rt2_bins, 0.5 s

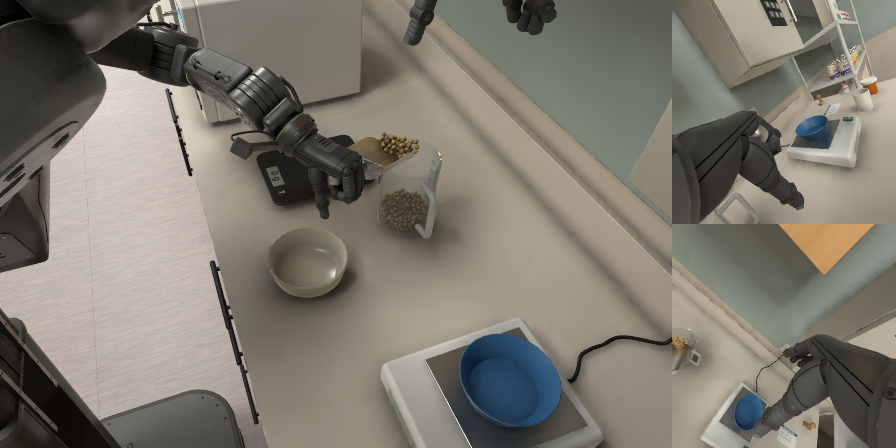R 534 -199 534, 0 0 -100, 100 0 0, 81, tips 13 -10 103, 18 89 104, 3 90 105, -11 90 102, -24 88 86. L 474 -80 213, 10 -47 -88, -68 62 -41, 23, tips 3 3 104, 17 -34 54, 4 -31 54, -7 -30 52, -17 -36 86. Camera 287 -555 737, 23 64 -73, 94 -34 -1

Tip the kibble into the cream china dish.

0 128 128 128 128 128 128 0 128 128 128 128 128 128 128 128 128 128 128 128 128 128 128 73 104 128 116 133 139 173 128 128 128 128 128 128 128 128 128 128 128 128 128 128 128
